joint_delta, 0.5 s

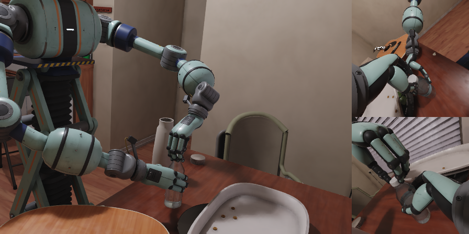R joints 43 28 -75 73 -88 4 -150, 601 8 838, 0 87 -49, 100 0 1, 48, tips 17 13 125, 21 76 125, 4 77 125, -12 74 121. L joints 76 16 -92 58 117 -60 -70, 601 11 915, 1 -1 -100, 16 99 0, 22, tips 21 -29 124, 21 -68 126, 4 -63 125, -12 -60 121. Torso joints 481. Camera 1022 -782 1306, -47 84 -28, 86 51 9

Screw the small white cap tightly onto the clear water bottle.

R490496524497528521456485t499534492i500484497m500492499r500496500 L496479507463505459443485t486477491i499521493m501504498r500499500
